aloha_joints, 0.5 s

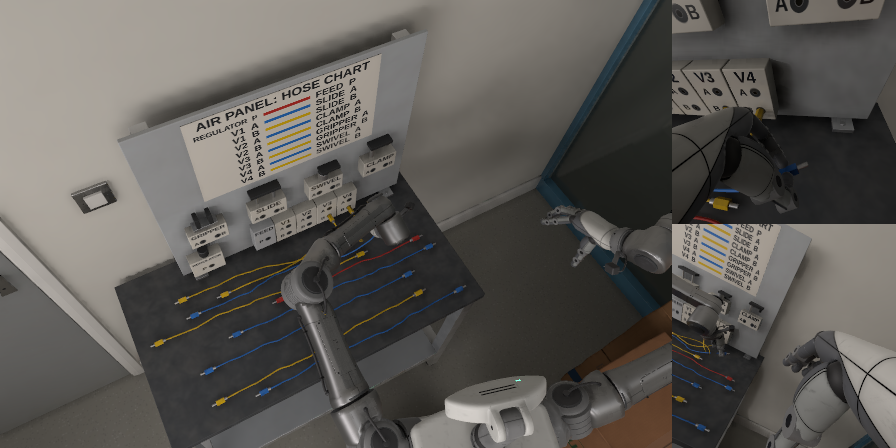R joints 63 96 -11 108 -71 81 -152, 455 -299 396, 16 24 -96, 94 27 23, 104, tips 9 -10 133, 25 112 135, 6 113 135, -11 113 131. L joints 101 41 -97 77 -104 62 -60, 754 49 62, 19 -40 -90, -70 -69 16, 0, tips 18 -39 122, 19 -62 123, 7 -48 70, -11 -46 62. Torso joints 529. Base. Camera -90 383 1598, 49 -11 -87, -17 -98 2
[1.767, 0.709, -1.692, 1.349, -1.819, 1.085, -1.054, 0.00, 0.018, -0.039, 0.122, 0.019, -0.062, 0.123, 0.007, -0.048, 0.070, -0.011, -0.046, 0.062, 1.098, 1.681, -0.187, 1.879, -1.238, 1.415, -2.653, 1.00, 0.009, -0.010, 0.133, 0.025, 0.112, 0.135, 0.006, 0.113, 0.135, -0.011, 0.113, 0.131, 0.529, 0.000, 0.000, 0.000]

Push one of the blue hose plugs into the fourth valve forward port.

[1.796, 0.732, -1.668, 1.344, -1.718, 1.251, -0.774, 0.00, 0.020, -0.054, 0.116, 0.022, -0.049, 0.116, 0.007, -0.048, 0.069, -0.011, -0.046, 0.063, 1.098, 1.681, -0.187, 1.879, -1.238, 1.414, -2.653, 1.00, 0.009, -0.010, 0.133, 0.025, 0.112, 0.135, 0.007, 0.113, 0.135, -0.011, 0.113, 0.131, 0.529, 0.000, 0.000, 0.000]
